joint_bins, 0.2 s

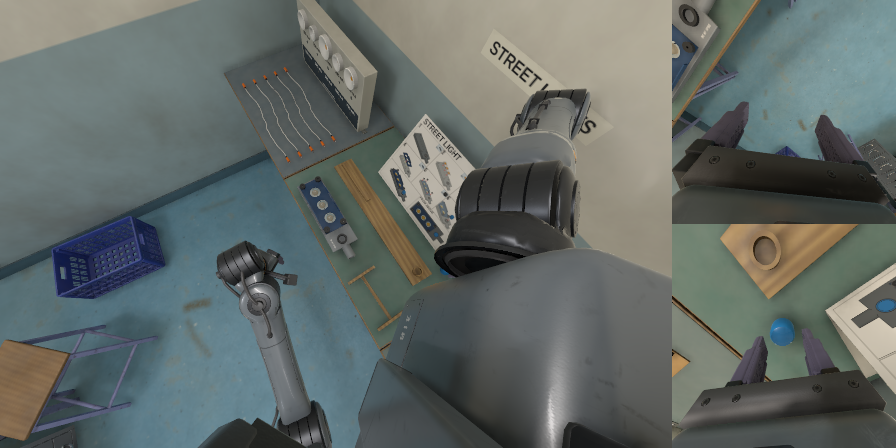R joints -44 71 -73 111 33 -31 -142, -129 -366 861, 0 0 -100, 46 -89 0, 50. L joints 14 -7 -45 99 12 -115 34, 388 -53 1056, 0 0 -100, 0 100 0, 94. Torso joints 619. Base. Camera 183 -50 1725, 15 -31 -94, -91 -42 0

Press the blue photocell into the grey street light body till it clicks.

131 122 130 121 123 129 132 136 128 128 128 128 128 128 128 255 128 128 128 128
